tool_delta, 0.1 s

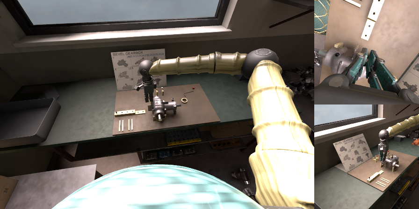R -55 612 587, 0 100 0, -23 0 97, 9. Base. Head -2 49. Camera 736, 0 75 66, 100 0 0

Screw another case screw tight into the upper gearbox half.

R499505500500500528491 B500500500
